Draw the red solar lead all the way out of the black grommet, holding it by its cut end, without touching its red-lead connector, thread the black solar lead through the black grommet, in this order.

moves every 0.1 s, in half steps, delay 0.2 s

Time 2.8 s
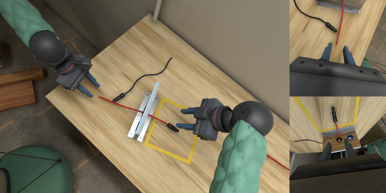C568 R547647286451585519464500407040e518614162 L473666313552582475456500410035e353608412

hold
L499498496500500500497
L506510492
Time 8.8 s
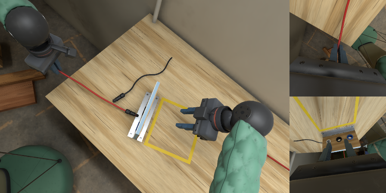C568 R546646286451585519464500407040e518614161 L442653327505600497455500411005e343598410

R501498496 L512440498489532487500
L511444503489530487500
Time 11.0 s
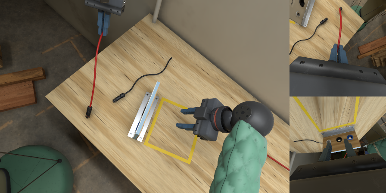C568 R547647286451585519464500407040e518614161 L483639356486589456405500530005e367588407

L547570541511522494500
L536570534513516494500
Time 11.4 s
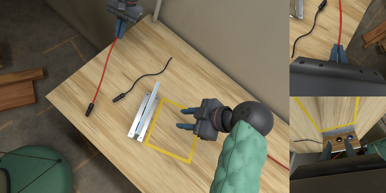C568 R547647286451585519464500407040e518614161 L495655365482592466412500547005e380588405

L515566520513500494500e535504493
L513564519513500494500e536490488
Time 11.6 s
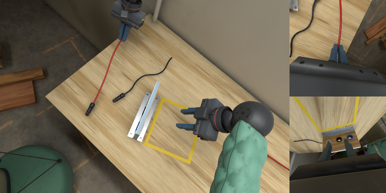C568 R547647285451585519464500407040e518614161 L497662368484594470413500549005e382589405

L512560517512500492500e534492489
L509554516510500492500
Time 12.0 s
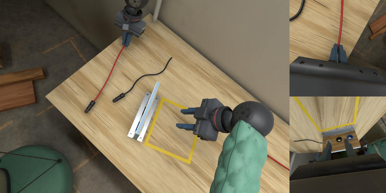C568 R547647285451585519464500407040e518614161 L500677372488597478413500549005e385588404

L500506500
hold
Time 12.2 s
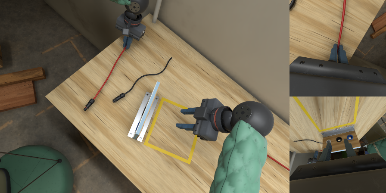C568 R547647286450585519464500407040e518614161 L501681374489597480413500549005e386588403

hold
hold
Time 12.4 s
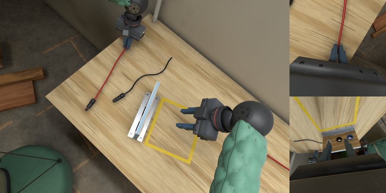C568 R547647286451585519464500407040e518614161 L501680373490598480413501549005e386588404

hold
L497496499500500500525
L497492499501500502528
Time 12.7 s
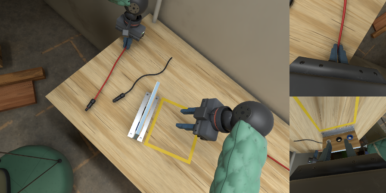C568 R547647286450585519464500407040e518614161 L501680373489597480413501549005e386589404

L499474498
L500452494502500499532
L499428484500502500500
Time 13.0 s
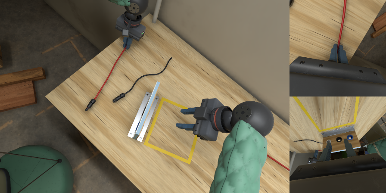C568 R547647286451585519464500407040e518614161 L501680374489597481413500549017e386588403

L498416467499506503500
L500440437497512503500
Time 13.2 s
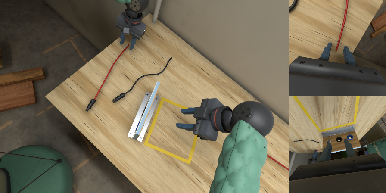C568 R547647286450585519464500407040e518614161 L501674373489598481413500550039e385585403

L502472409495518504503
L502496396495522504500
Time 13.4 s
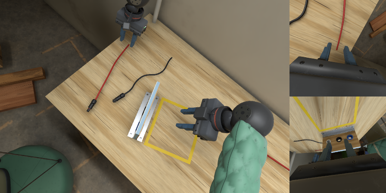C568 R547646285451585519464500407040e518614161 L501664366487597480416500554039e386582401

L503500392495522504500
L501502392495522504500
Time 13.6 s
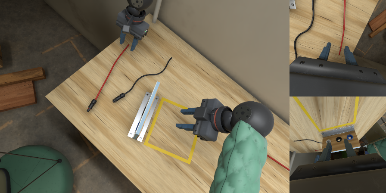C568 R547647285451585519464500407040e518614161 L502664358485597480419499558042e391580399

L501502394493520504500
L502502396494520506500
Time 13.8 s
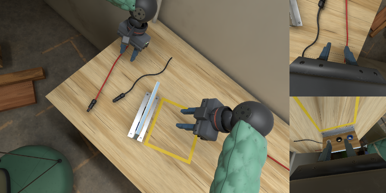C568 R547647286450585519464500407040e518614161 L502665346481596480424499565042e397578396

L503502398496520506503
L502502415497516503500
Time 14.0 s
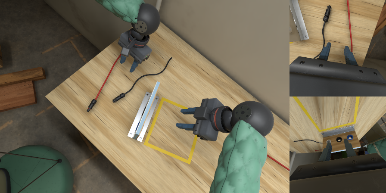C568 R547647286450585519464500407040e518614161 L502665335478595479429499571042e403576393

L500500441497512503500
L498498469
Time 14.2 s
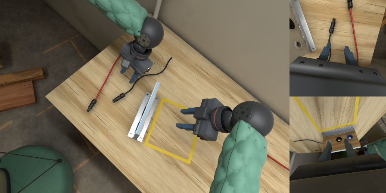C568 R547647285450585519464500407040e518614161 L503666324475595480435499576042e409575390

R496496499
hold
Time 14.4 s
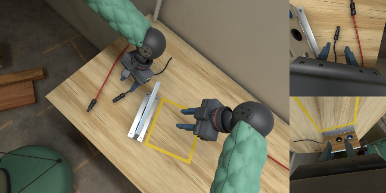C568 R547647285450585519464500407040e518614162 L503666319473594480438499579045e412574388

hold
hold
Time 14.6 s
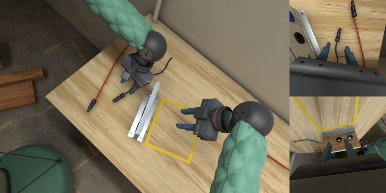C568 R546647286451585519464500407040e518614162 L503666319473594480438499578045e411575388

L499496496
hold
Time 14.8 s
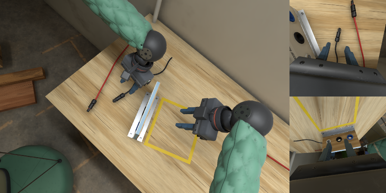C568 R546647286451585519464500407040e518614161 L503666319473594479438499578045e412575388

R499496498
hold
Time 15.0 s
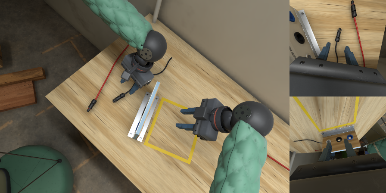C568 R547647286450585519464500407040e518614161 L503666319473594479438499578045e412574388

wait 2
L496514495500500500497
L493532492499500498494
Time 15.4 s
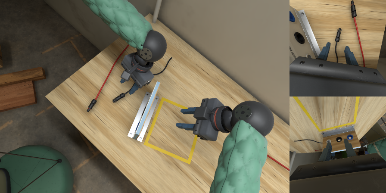C568 R547647286451585519464500407040e518614162 L503666319473594479438499578045e411574388

L491542490
L491542490500500500497
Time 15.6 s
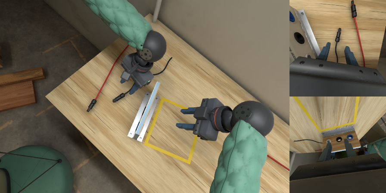C568 R547646286451585519464500407040e518614162 L502669319473594479438499578045e412576389

L490540489
L491536490
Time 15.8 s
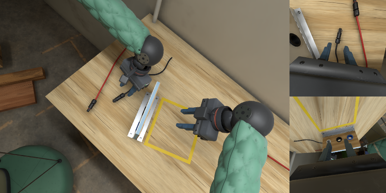C568 R547647286451585519464500407040e518614162 L501675318473594479438500578036e413578389

L494520494499500498500
hold
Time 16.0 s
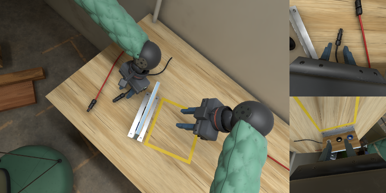C568 R547647286451585519464500407040e518614162 L501679317473594479438500578036e414579389

hold
L499496498500500500464
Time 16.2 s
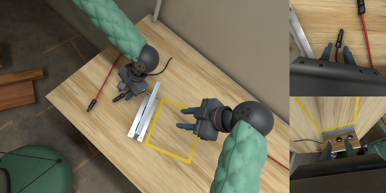C568 R547647286450585519464500407040e518614162 L500680316473594479438500579036e414580389

hold
hold
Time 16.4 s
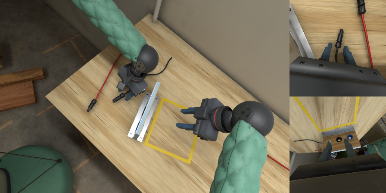C568 R547647286451585519464500407040e518614162 L500680316474594479438500579036e414580389

hold
hold
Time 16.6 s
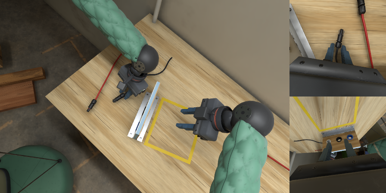C568 R547647286451585519464500407040e518614162 L501680316473594479438500579017e414580389

hold
L497476499
L497452499502498499500
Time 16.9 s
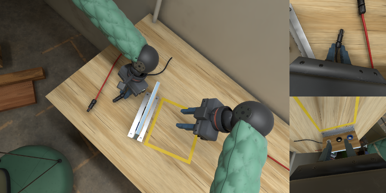C568 R547647286451585519464500407040e518614162 L500680316473594479438500579017e414580389

L497428497505492496500
L496416495506486494500
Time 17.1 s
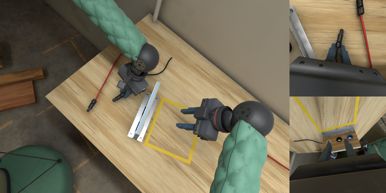C568 R547647286450585519464500407040e518614162 L500676317474594479438500578017e413578389

L494412494510480491500
R497498497502500499500 L494416494513474489500
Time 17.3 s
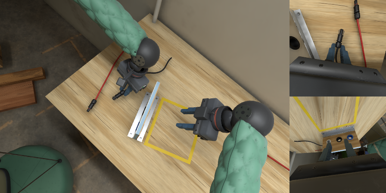C568 R547647286450585519464500407040e518614161 L500667316477595480434500575017e409573389

L494418494515470487500
L494422494515470489500
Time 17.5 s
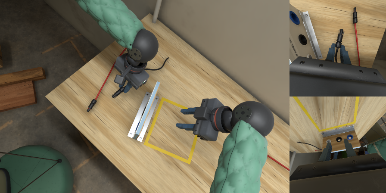C568 R547647285451585519464500407040e518614161 L500658316483597482427500568017e404568388

L494426496516470491500e484460482
L496428493516468491500
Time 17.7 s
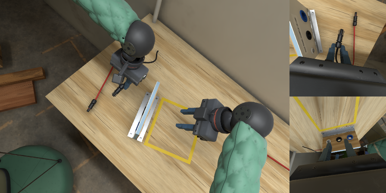C568 R547647285451585520464500407040e518614161 L499650315489598486419500559017e400562387

L493440492512468492500
L493450492511468494500
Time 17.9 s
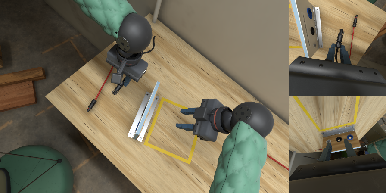C568 R547647285451585519464500407040e518615161 L499642315494599491413500549017e397557385

L496462493508466498500
L496474493506466500500
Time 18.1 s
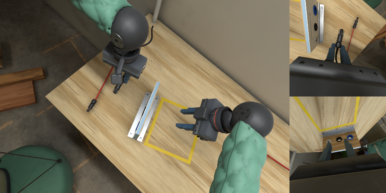C568 R547647286451585519464500407040e518615161 L498637314498600494407500538017e394553383

L495486491504466499500
L497492490502464499500e516502497
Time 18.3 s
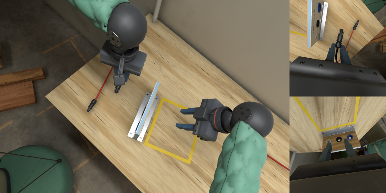C568 R547647285451585519464500407040e518615161 L498634314499600496402499522017e393549381

L495496491500464500500e520520508
L495498491500466500500e518514503
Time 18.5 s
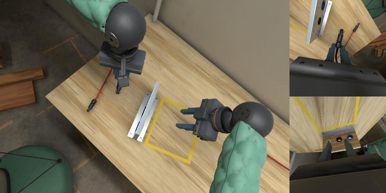C568 R547647285451585519464500407040e518615161 L498634313499600497401500512017e393548380

L495500491500466500500
L496504489498464501500
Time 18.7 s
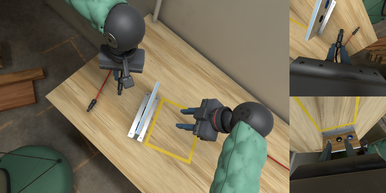C568 R547647286451585519464500407040e518615161 L497634313500600496400500498017e393550381

L496510489496464499500
L497516490495466497500
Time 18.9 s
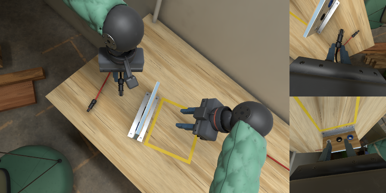C568 R547647286451585519464500407040e518615161 L497635312500600496401499485017e393548380

L498524492493468498500
L499530492492466496500
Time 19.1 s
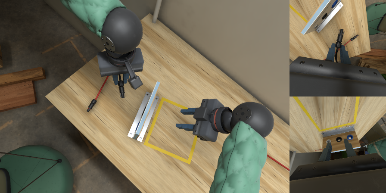C568 R547647285451585520464500407040e518615161 L497637311501600494404500472017e392548380

L499536492490466495500
L501536489490466495500
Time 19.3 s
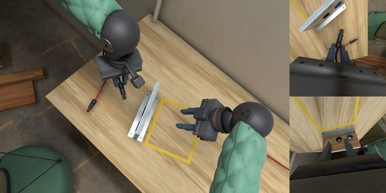C568 R547647286451585519464500407040e518615161 L497642310504599491410500457017e392548380

L499536490492466494500
L499538490492466494500
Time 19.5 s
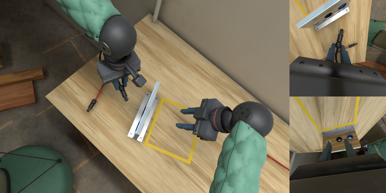C568 R547647286451585519464500407040e518615161 L497646309508599487416499445017e392549381

L499536490491468492500e517526513
R497498499 L499536490491468492500e516538524
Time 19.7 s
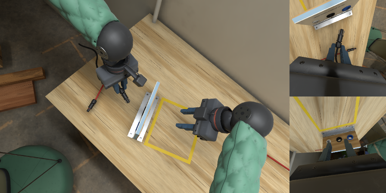C568 R547647285451585519464500407040e518615161 L497649309511598486422499437017e392549381

R489510504 L501538491493466492500e518528515
R479524507500502500500 L501538491493466492500
